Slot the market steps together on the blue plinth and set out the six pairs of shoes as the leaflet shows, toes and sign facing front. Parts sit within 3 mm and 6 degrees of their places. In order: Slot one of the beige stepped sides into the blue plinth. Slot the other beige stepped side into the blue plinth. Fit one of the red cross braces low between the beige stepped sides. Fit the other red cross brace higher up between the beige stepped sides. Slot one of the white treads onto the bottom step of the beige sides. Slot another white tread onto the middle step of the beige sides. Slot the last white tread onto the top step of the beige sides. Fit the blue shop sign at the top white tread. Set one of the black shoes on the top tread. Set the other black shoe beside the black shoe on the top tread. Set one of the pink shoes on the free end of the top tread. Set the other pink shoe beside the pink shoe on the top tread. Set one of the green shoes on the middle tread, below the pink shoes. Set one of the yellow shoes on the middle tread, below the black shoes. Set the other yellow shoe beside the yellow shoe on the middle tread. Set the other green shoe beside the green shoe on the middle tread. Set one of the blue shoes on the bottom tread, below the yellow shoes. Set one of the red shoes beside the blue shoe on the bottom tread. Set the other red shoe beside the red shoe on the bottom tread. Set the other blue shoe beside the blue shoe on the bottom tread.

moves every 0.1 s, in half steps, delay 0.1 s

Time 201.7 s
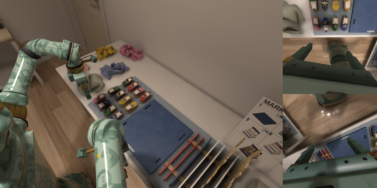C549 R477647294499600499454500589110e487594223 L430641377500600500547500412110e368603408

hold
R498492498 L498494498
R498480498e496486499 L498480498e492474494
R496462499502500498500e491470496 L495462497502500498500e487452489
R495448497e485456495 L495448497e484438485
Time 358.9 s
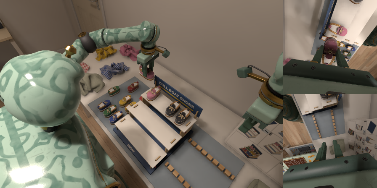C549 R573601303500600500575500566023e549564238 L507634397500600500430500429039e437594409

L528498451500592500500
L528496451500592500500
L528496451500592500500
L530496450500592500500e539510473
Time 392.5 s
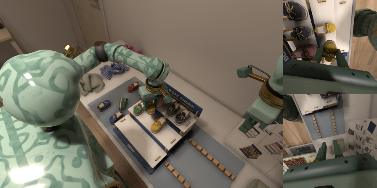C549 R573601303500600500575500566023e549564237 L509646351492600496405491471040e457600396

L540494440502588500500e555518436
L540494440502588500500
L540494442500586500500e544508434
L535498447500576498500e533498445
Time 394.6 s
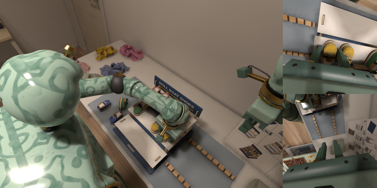C549 R573601303500600500575500566023e549564237 L525669329494600505433492574051e473623371

hold
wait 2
L502476498
L501452496500500500540e510468498
L501430496500498500540e510448500
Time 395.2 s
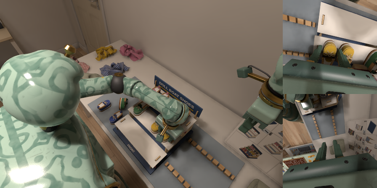C549 R573601303500600500575500566023e549564237 L525667329494600506433492574051e473622371

L497420503502492500540e507434505
L477436532508468498517
L451462565514440499500
L435478585516422498500
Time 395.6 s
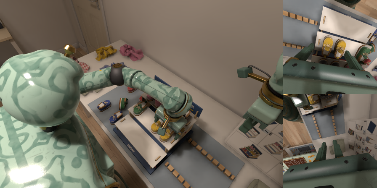C549 R573601303500600500575500566023e549564237 L523653331494600508426490566100e474609374

L431482592518414498500
L429484592520412497500e440434567
L427484593520412497500e436440560
L427484593518412500500
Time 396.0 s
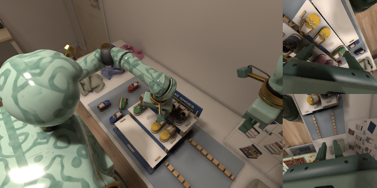C549 R573601303499600500575500566023e549564237 L510648350489598515402487512100e462595389

L427484593517412504500
L424482589517412511500
L424482587514412515500
L427484583512414516500
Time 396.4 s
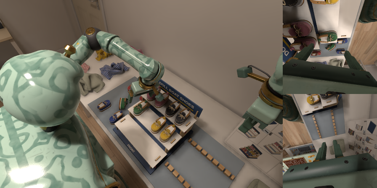C549 R573601303500600500575500566023e549564237 L494645369476595517415488449100e448582399

L430488580510418516500
L436506572509426514500
L444528562509434512500e458508524
L458550549507448511500e471528525
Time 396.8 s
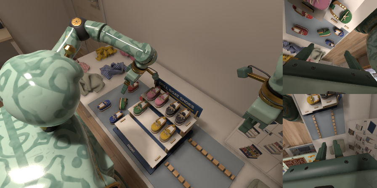C549 R573601303500600500575500566023e549564237 L480644385459591504459486410100e436575403

L468568540504460509500e485542524
L478580528504472507500
L484586520505480505500
L489588513502486502500
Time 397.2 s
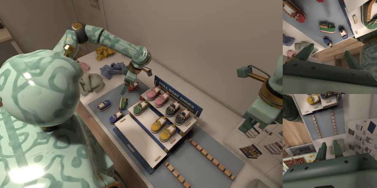C549 R573601303500600500575500566023e549564237 L473657394452588494491488401100e432583408

L492588510502490500500
L495588507502494500500
L497584503500496500500
L498568500500498500500
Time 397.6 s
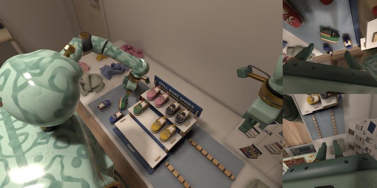C549 R573601303500600500575500566023e549564237 L471676397452587491499489401100e433595410

L500546500
L500522500
hold
hold
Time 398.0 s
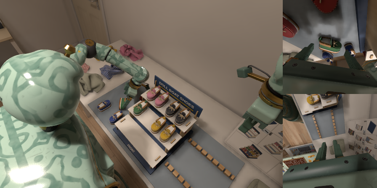C549 R573601303500600500575500566023e549564237 L470687397451587490500489401100e435603410

hold
hold
L493510497
L487522495
L480530494
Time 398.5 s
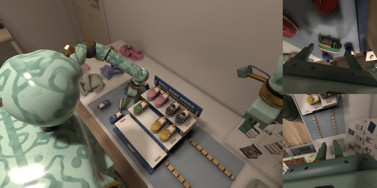C549 R573601303500600500575500566023e549564237 L470688396452587491500489401100e435603410

L480532494
L483528496
L487522497
L493512497
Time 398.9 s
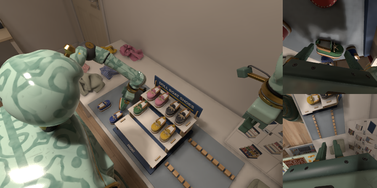C549 R573601303500600500575500566023e549564237 L466695395451587491500489401100e433607411

L498504498
hold
L500498500502500500494
hold
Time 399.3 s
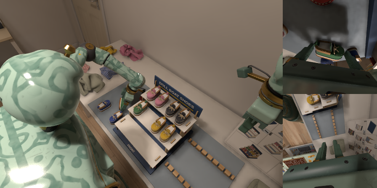C549 R573601303500600500575500566023e549564237 L465696395452587491500490401100e432608411

L500498500500500500494
hold
L500500498500500498494
hold
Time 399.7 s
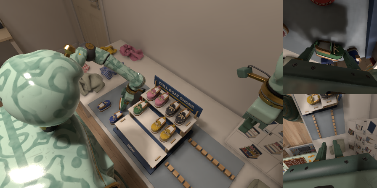C549 R573601303500600500575500566023e549564237 L465696395452587491500490401087e433608411

hold
L498500500
L498500500500500500494
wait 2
L506482501
L511466504502498498500
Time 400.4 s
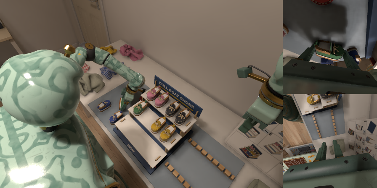C549 R573601303500600500575500566023e549564237 L465696395452587491500490401087e432608411

L505468511506494480500
L490482521511488458500
L482496529515482439500
L481502535518478428500
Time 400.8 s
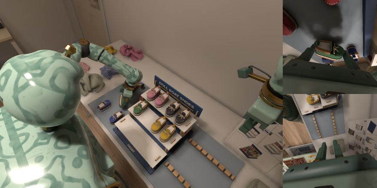C549 R573602303499600500575500566023e549564237 L466691398466594493504494400087e423604415

L484504537519478424500
L484500537521478423500
L482498539521478423500
L482494539520478426500
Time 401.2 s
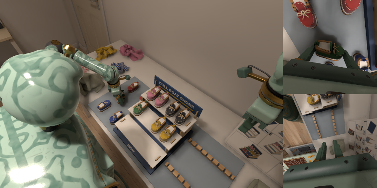C549 R573601303499600500575500566023e549564237 L463691406519598506519503402087e387608415

L481494533518482436500
L483494526515484447500
L485500522512488456500
L488510519510490465500
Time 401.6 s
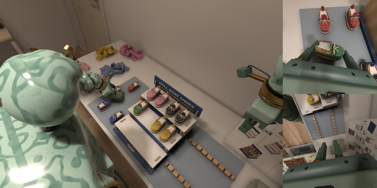C549 R573601303499600500575500566023e549564237 L459690413559577524535503406087e364612406

L491520512507494476500
L497526505
L500524500
L500512500
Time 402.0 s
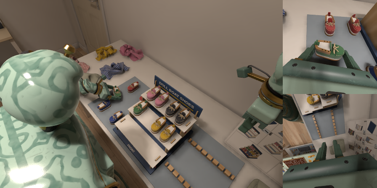C549 R573601303500600500575500566023e549564237 L457693415571564530539500408087e362614404

hold
hold
hold
L500500500500500500520
hold
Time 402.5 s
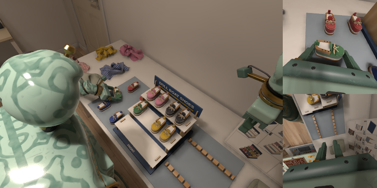C549 R573601303500600500575500566023e549564237 L457695415571564530539500408087e362615404

hold
hold
hold
hold
L484486493
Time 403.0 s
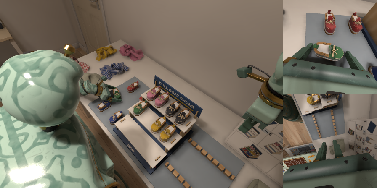C549 R573601303500600500575500566023e549564237 L457695415571564530539500408107e362615404

L466470485500500500494
L455452482498496502500
L457446483495492505500
L473462492485484516494
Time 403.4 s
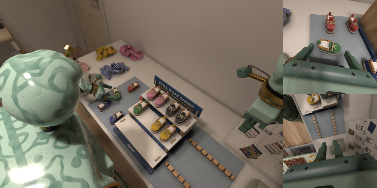C549 R573601303500600500575500566023e549564237 L450688413569565531541500409101e356610400

L492484500475476526500
L502498500470470531494
L506498499464456533500
L506494499460442532494
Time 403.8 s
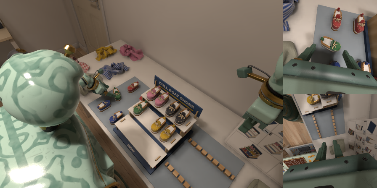C549 R573601303500600500575500566023e549564237 L448684413550581530559494419089e355608399

L510490500461430525500
L515486503463422519494
L517486504465416516500
L519486502467416516494
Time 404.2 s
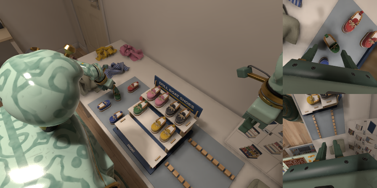C549 R573601303500600500575500566023e549564237 L451682413520595523592489462077e368612408

L518484500469420515500
L518484500470424513494
L516492498476436510500
L512504497481450508494
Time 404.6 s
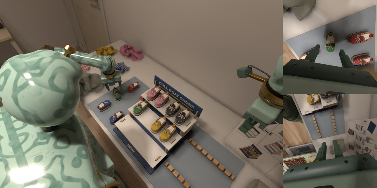C549 R573601303500600500575500566023e549564237 L455679413501600507598497521065e382613413

L506520499489470505500
L502530500494488501494
L500522498
L498508500502502500497
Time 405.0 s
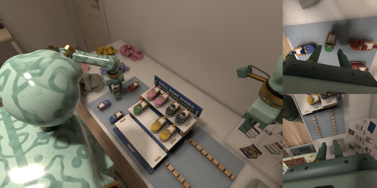C549 R573601303500600500575500566023e549564237 L456684413497600499592503539053e387614414

hold
L498498498500500500500
L500498498
hold
hold
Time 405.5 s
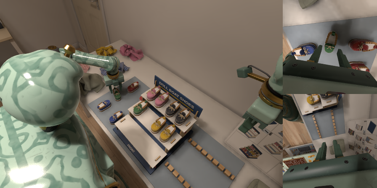C549 R573601303500600500575500566023e549564237 L456684413497600499592503539050e387615414

hold
L498512500
L498528500502500498500
L498536500
L500536500
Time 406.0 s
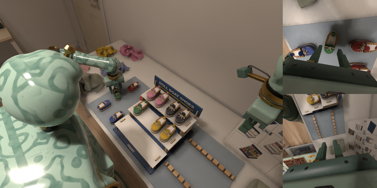C549 R573601303500600500575500566023e549564237 L456687413498600500592502539050e387616414

L500532500
L500526498
L500514498
hold
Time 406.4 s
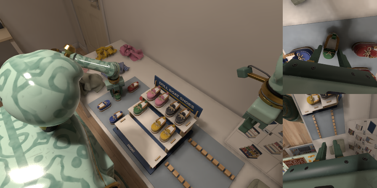C549 R573601303500600500575500566023e549564237 L456694413498600500592502538050e388619414

hold
L498498500500500500494
hold
hold
L500500500500500500494
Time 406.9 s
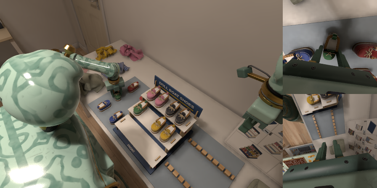C549 R573601303500600500575500566023e549564237 L456695413498600500592502538044e388619414

hold
L500500498500500500494
hold
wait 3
L500478500
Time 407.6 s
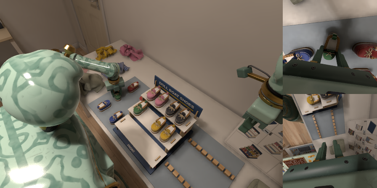C549 R573601303500600500575500566023e549564237 L456695413498600500592502539039e388619414

L500452498500502500500
L501420496
L504400491500504500500
L512388483500510500500
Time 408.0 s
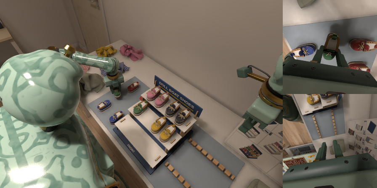C549 R573601303500600500575500566023e549564237 L456682413499600500593501538039e386615414

L522386472500516502500
L533394457500526502500
L545406445498534502500
L558424431498542500500
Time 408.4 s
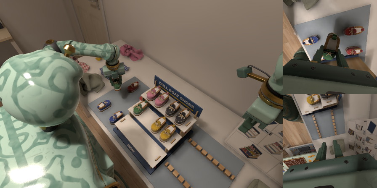C549 R573601303500600500575500566023e549564237 L462660406499600501597501523039e390607416

L566444421500548500500
L570464412500554500500
L573476407498556500500
L575482407498556500500
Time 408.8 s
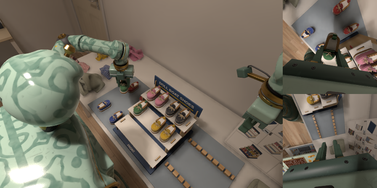C549 R573601303500600500575500566023e549564237 L474650391498600501600502492039e408600417

L577484408500556498500
L576484409500556498500e609502467
L576486409498554498500e609508457
L572490412498552498500e601506450
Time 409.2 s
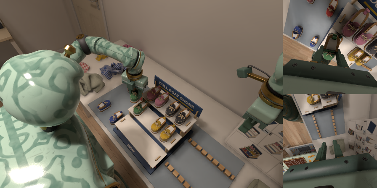C549 R573601303500600500575500566023e549564238 L493646369498600501585502448039e432598411

L564498422498548498500e587510449
L540522450500532498500e554530467
L518548479
L503560497500502498500
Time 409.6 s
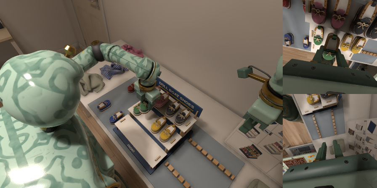C549 R573601303500600500575500566023e549564237 L504648356499600500567501426039e450601402

L500562500
L500560500
L500560500e496554499
L498552502
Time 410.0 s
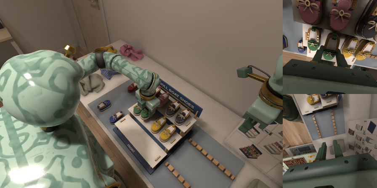C549 R573601303500600500575500566023e549564237 L504661355499600500567501426039e450611401

L498540502
L498520500
hold
hold
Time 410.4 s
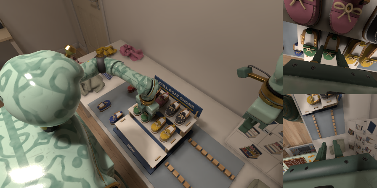C549 R573601303500600500575500566023e549564237 L504668356499600500567501426039e449618401

hold
hold
L500500498500500500511
hold
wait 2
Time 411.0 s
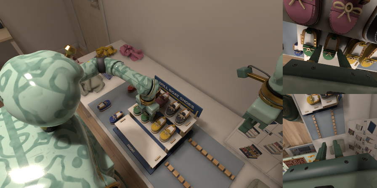C549 R573601303500600500575500566023e549564238 L504669356499600500567501426050e450618401

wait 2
L500480500
L498460500
L486442503
L469438509497500503500
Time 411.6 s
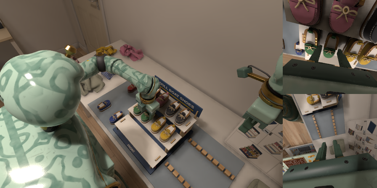C549 R573601303500600500575500566023e549564238 L504664356499600500567501426050e450615401

L437460519494500508500e452474532
L406490530492502510500e425498542
L391508535490502510500e408510546
L389516536491502512500e403514541
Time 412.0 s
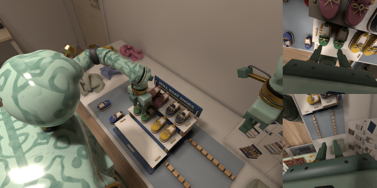C549 R573601303499600500575500566023e549564237 L492656359495600496566500425050e440609408

L393528535491502512500
L399544533491500512500
L412564528492500510500
L431580522494502508500
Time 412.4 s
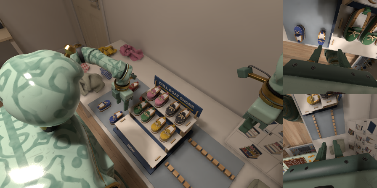C549 R573601303499600500575500566023e549564237 L470662367488599489566500425050e419614415

L458582514e449560493
L479574507498500502500
L490558500
L495538497
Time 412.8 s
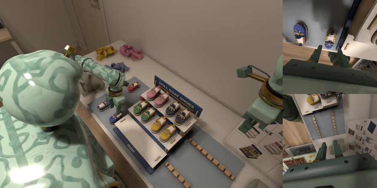C549 R573601303499600500575500566023e549564237 L460679370484598486565500424050e407625414

L497518497
hold
L500500500
hold
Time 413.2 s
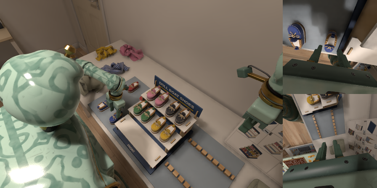C549 R573601303500600500575500566023e549564237 L459684370484598486565500424050e406628413

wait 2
L498512498502500500500
L495526497
L493534495
L493536495
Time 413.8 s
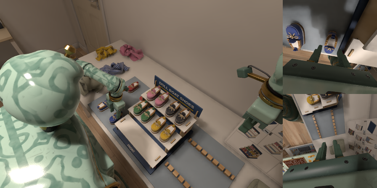C549 R573601303500600500575500566023e549564237 L459687370484598487565501424050e405630413

L495532495
L495526495
hold
hold
